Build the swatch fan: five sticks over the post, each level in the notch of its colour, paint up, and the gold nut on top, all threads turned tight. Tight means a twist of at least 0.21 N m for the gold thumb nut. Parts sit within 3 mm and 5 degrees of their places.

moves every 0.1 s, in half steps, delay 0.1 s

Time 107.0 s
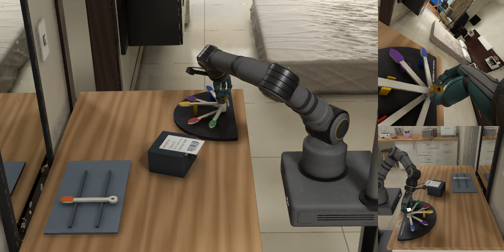C531 R519739697500600500564500577023t514521604i521556605m505557605e548686610

R501496498498546499500t500501500i500501500m500501500
R501496498497500501500t500499500
R501498498499456502500t500499500i500502500m500502500
R500498500499416502500t500498500i500502500m500502500
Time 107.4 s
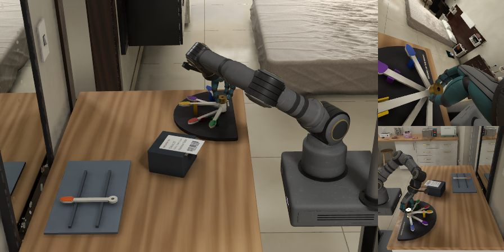C531 R519739697500600499568500574027t514519604i521558605m505559605e546688612

R500500500499386502500t500498500i500503500m500503500
R500500500500368500500t499494500i500508500m500507500
R501500503501362503500t499495500i499507500
R499498502501364503500i499505500
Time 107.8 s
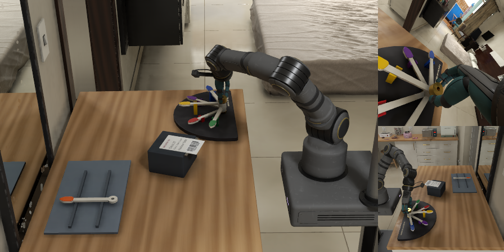C531 R520739697500600499506501600037t513515604i521565606m505564605e566674609

R499496504501370503500i499501500
R497498501500382500500
R497498501501398498500
R497498501501412498500
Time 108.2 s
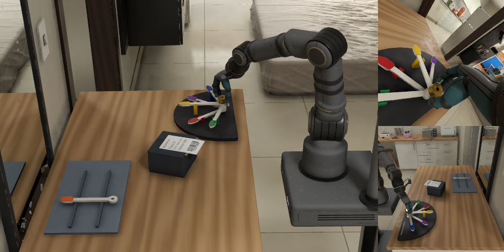C531 R520739697500600499437501578040t513513604i520566605m505566605e587664624

R497496501502416501500
R499496502500410500500
R499498502502396501500
R501498503499380502500
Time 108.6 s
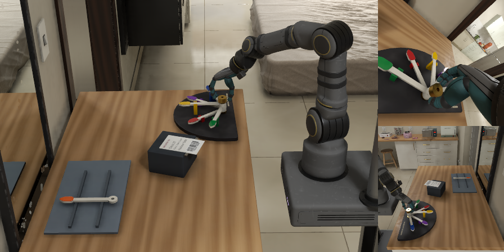C531 R520738697501600499406501533040t513513604i520566605m505566605e590663634

R499500502501368503500
R501502503499360502500e468524614
R499504502501358503500
R501504503499358502500
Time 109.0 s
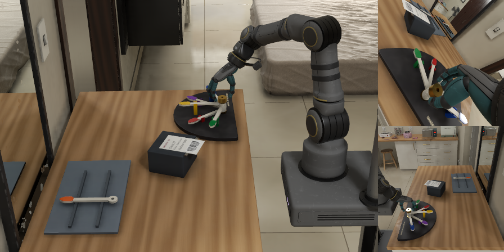C531 R520739697500600500412500453040t513513604i520566605m505566605e585666652

R498502499499360502500
R498502499500368500500t500505500i500495500m500495500
R498500499500386500500
R498500499500416500500t500505500i500495500m500495500
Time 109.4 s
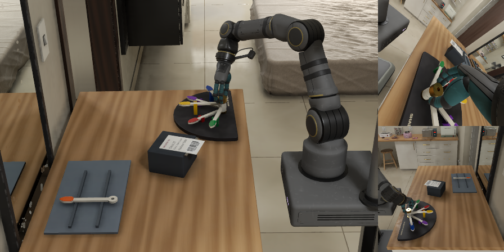C531 R519739697500600500474499404034t513516604i520562606m505563605e576676668

R498502499500454500500t500504500i500495500m500495500
Rt499504500i500495500m500495500
Rt499504500i500494500m500495500
Rt500504500i500499500m500495500
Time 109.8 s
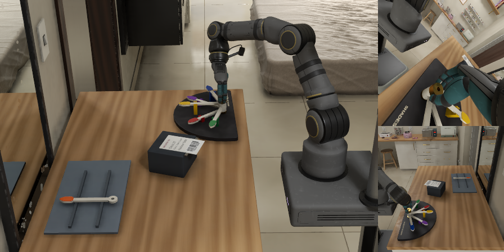C531 R519739697500600499494499400025t513520605i520557606m505558606e573678671

R500500500t500503499i500498499m500499499
Rt501507498i499496498m500497498
Rt501511497i499494498m500496498
hold
R500498500501506498500m500495499
R500498500501532498500
R502498501501566498500
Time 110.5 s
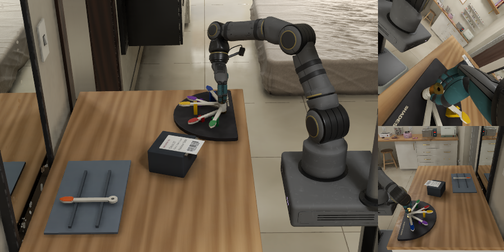C531 R519739697500600500488500401023t513521604i520557605m505557605e574678670

R502498501500602500500
R502500501500626500500
R500500500500640500500
R500498500500646500500
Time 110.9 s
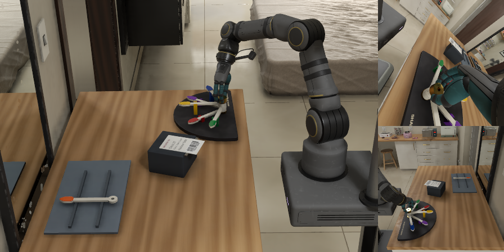C531 R519739697500600500436500423023t512521604i520557605m505557605e582669659

R500498500500648500500
R500498500500646500500
R499498502501638498500
R497498501500626500500
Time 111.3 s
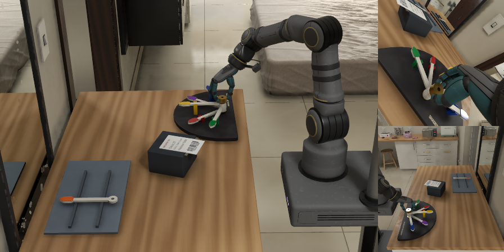C531 R519739697500600499400500502023t512521604i520557605m505557605e589663639

R497498501502610501500
R499500502502594501500e498502441
R499500502502584501500
R499502502500582500500t502509498i499494499m500494498
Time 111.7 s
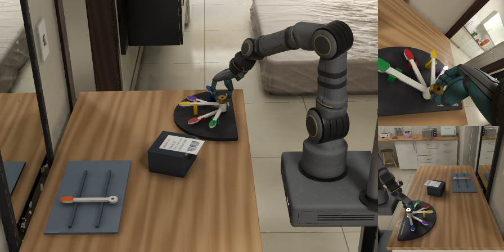C531 R519739697500600500422500563023t513521604i520557605m505557605e589663628

R500502500500588500500
R500502500500598500500e434518443
R500502500500616500500
R499504497500632500500e370556433
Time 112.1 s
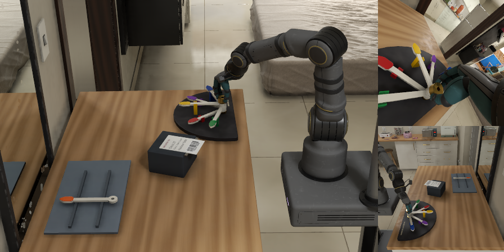C531 R520739697500600500467500594023t514521604i520557605m505557605e579666618

R498504499500644500500
R498502499500644500500
R498502499498628499500
R500500500498606499500t501507498i499496499m500496498
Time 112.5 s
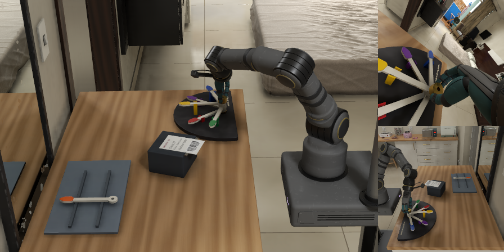C531 R519739697500600500549500587023t513521604i520557605m505557605e554680612

R500498500498566499500t501502500i500499500m500499500
R500498500500526500500t500499500i500501500m500501500
R500498500500478500500t500499500i500502500m500501500
R500500500500440500500t500498500i500502500m500502500
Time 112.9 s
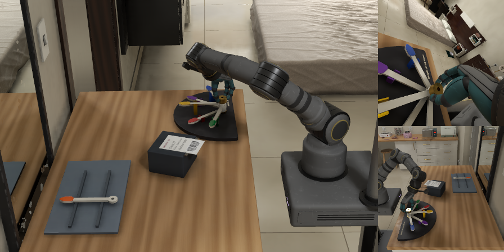C531 R519739697500600500578500563026t513520604i520558605m505558605e548685615

R500500500499406502500t500498500i500503500m500502500e588438475
R502500501499384502500t500495500i500506500m500507500
R502498501500372500500t500495500i500506500m500507500
R502498501500370500500
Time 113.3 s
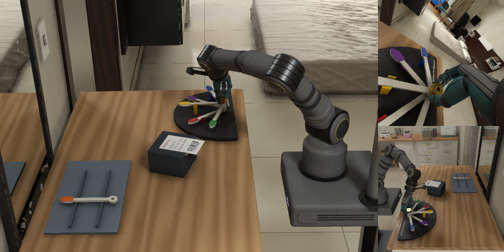C531 R519739697500600499531501595033t513517604i520562605m505562605e566673613

R499498502500376500500t500497500m500502500
R499498502500384500500
R497498503500400500500
R497498501500412500500
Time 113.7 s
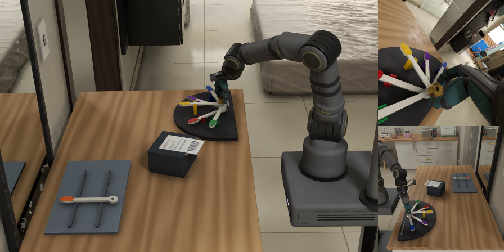C531 R520739697500600499457501590040t513513604i520565605m506566605e586664623

R497496501500424500500
R497496501502428501500
R499496502502426501500
R499498502500418500500
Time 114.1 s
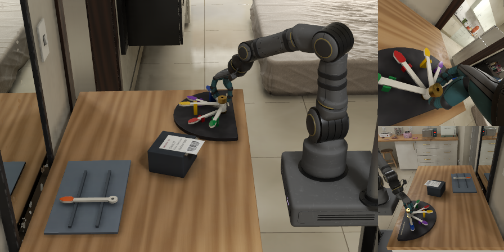C531 R519738697500600499421500561040t513513604i520565605m506566605e591663630

R499500502500404500500
R499500502500388500500
R499502502501376503500
R501502503499370502500
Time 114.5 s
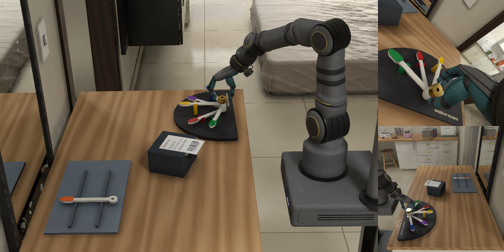C531 R519738697501600500400501496040t513513604i520566605m506566605e587664642

R501504503499368502500e462530607
R499504502500366500500
R500502500500368500500
R498502499500370500500t500503500i500497500m500497500
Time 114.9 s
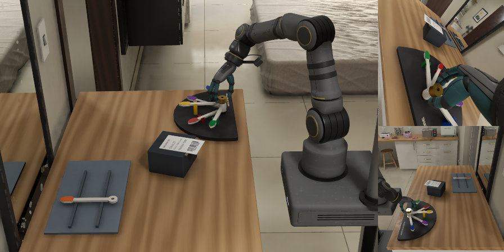C531 R520739697500600500427500431040t513513604i520566605m506566605e580670660

R499500497500384500500t500505500i500495500m500495500
R498500499498404499500t500505500i500495500m500495500
R500500500498440499500t500505500i500494500m500495500
R498502499500472500500i500494500m500495500
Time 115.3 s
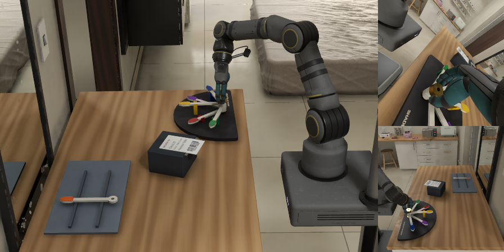C531 R519739697500600500487500401031t513517604i520561605m505561605e573678669

Rt500504500i500494500m500495500
Ri500499500m500494500
R500500500t500501500i499498500m500499500
Rt500505499i499497499m500498499
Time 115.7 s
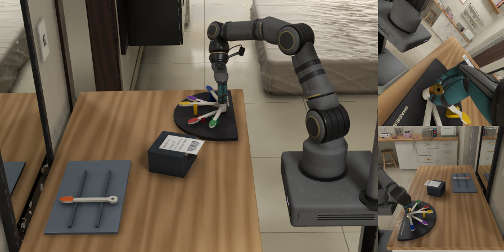C531 R519739697500600500494500400026t513519605i520557606m506558606e572678670

Rt500509498i499494499m500496498
R500500500500506500500t500511497i499494498
R499500502500530500500t500511498i499493499m500494498
R499500502500562500500i499493498
R499500502500596500500
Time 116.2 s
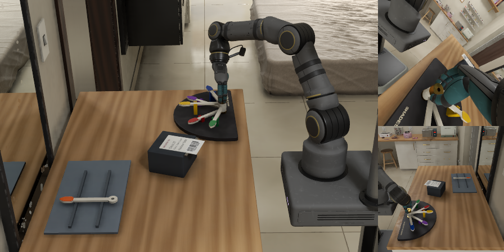C531 R520739697500600500484500401024t513521604i520556606m506557605e574676668

R499500502500620500500t501510498
R499500502500632500500
R499500502500638500500
R499500502500638500500
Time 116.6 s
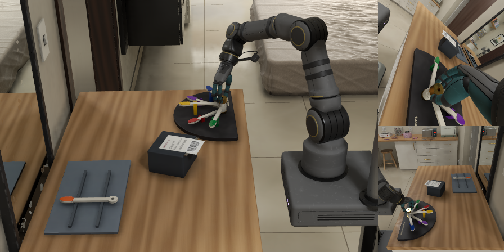C531 R519739697500600500424500435023t512521604i520556605m506557605e583667655

R499500502500638500500
R499500502500632500500
R499500502500626500500
R499500502500610500500
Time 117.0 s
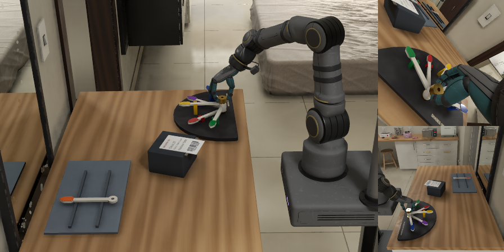C531 R519740697500600499401500513023t512521604i520556605m506557605e589663637

R499500502500594500500
R499500502502580501500
R499500502503572499500t502510498m499493498e487504460
R501500503501572498500
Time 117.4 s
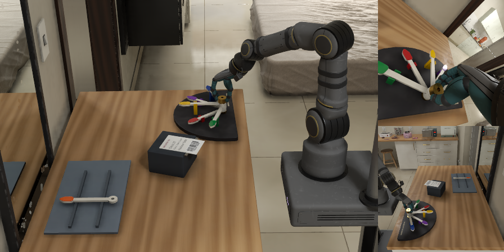C531 R519739697500600500427500569023t513521604i520556605m506557605e590663629

R501502503500574500500
R502502501500582500500
R502502501500590500500e454508481
R501506498499598497500
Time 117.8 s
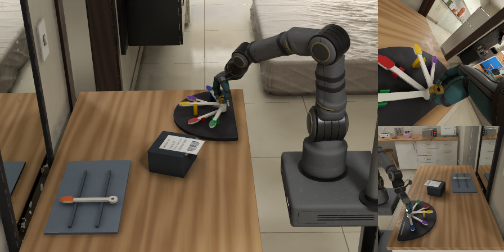C531 R519740697500600500461500592023t514521605i520556605m505557605e584664624

R501504498500602500500e432514497
R501502498500608500500
R501502498500618500500
R501504498498622499500
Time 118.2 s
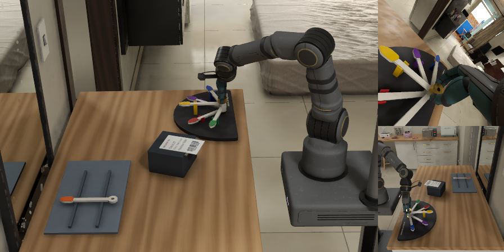C531 R519740697500600500523500597023t514520605i520556605m505557605e569669621

R501502498498612499500
R501500498498584499500t500506499i500497499m500497499
R501498498498548499500t500501500i500499500m500499500
R499498497498506499500t500499500i500501500m500501500
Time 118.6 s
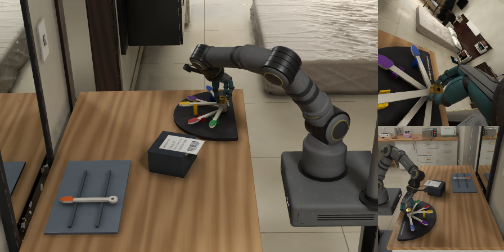C531 R519740697500600500577500563024t514520605i521556605m505557605e552679621

R499500497500462500500t500498500i500502500m500502500e538474493
R499500497500422500500t500498500i500502500m500502500
R500500500499390502500t500497500i500503500m500503500
R499498502499376502500t499494500i499508500m500508500
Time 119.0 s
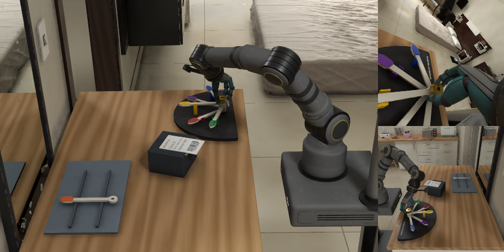C531 R519740697501600500557500582029t514518605i521559605m505559606e563672619

R499498502499378502500t499495500m500507500e632444534
R499498502500386500500i500505500e602468522
R497498501500394500500i500501500
R497494501500400500500
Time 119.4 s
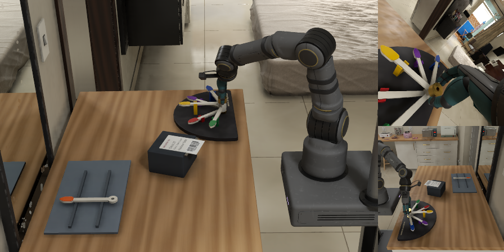C531 R520739697500600499487501599040t513513605i520566606m505566606e582665623

R499494502500410500500
R499496504502420501500
R499496504502426501500
R499498502502428501500
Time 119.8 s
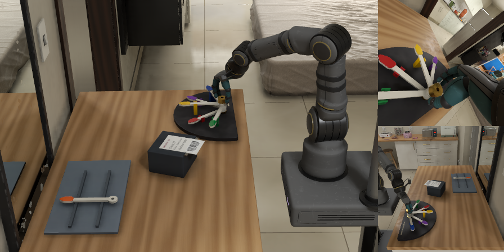C531 R519739697500600499433500575041t513513605i520566606m505566606e590663627

R499498502500426500500
R499498502500420500500
R499500502500404500500
R499500502500388500500
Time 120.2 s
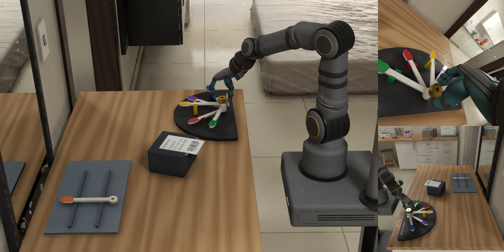C531 R519739697500600499409501542041t513513605i520566606m505566606e591663634

R500502500500374500500
R499502502499366502500
R499504502499362502500e453530607
R499504502499360502500
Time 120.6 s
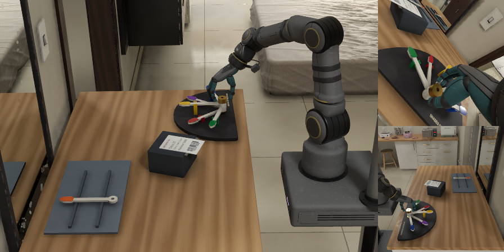C531 R519739697501600500405500467041t513513605i520566606m505566606e583666650

R500502500500360500500
R501502498500366500500t499505500i500496500m500495500
R499502497500382500500t499506500i500494500m500494500
R498500499498408499500
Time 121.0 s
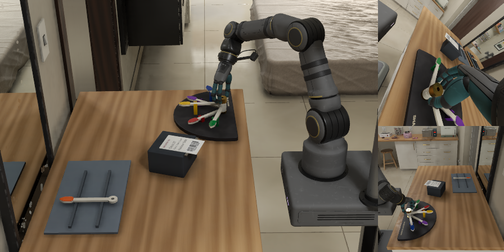C531 R520739697500600500462500408037t513514605i520564606m505564606e574675666

R498500499500444500500t500505500i500494500m500494500
R498502499t500505500i500494500m500494500
Rt500505500i500494500m500494500
Rt500501499i500498499m500499499
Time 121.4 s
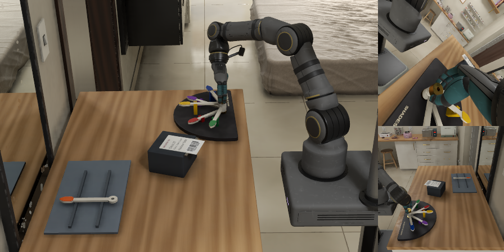C531 R519740697500600500494500400025t513520605i520557606m505557606e571678669

R500500500t500505499i500497499m500497499
Rt501509498i499496499m500496498
Rt501512497i499494499m500494498
R500500500500510500500
R500500500500538500500t501512497i499494498m500494498
R502500501500572500500
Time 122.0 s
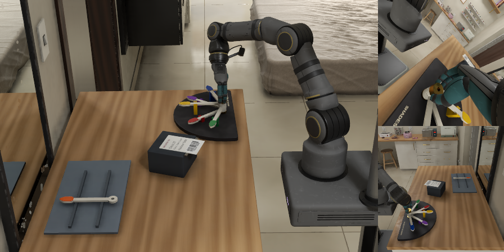C531 R519740697500600500491500400023t512521604i520557606m505557605e572677668

R502500501500608500500
R500500500500630500500
R500498500500642500500
R499498502500644500500
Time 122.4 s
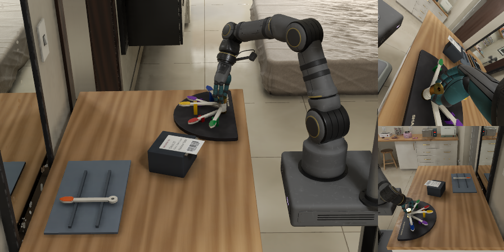C531 R519740697500600500432500426023t512521604i520556605m506557605e581668657

R499498502500644500500
R499498502500640500500
R500498500500632500500
R497498501500620500500
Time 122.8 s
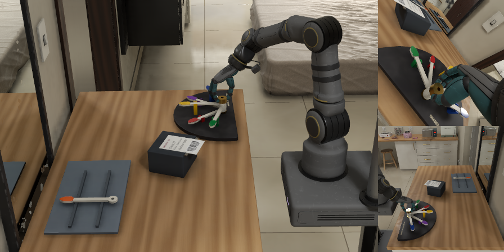C531 R519740697501600500400501504023t512521604i520557605m506557605e589663639

R497498501502604501500t503511498
R497498501502588501500
R499500502502576501500e493502462
R499500502500572500500
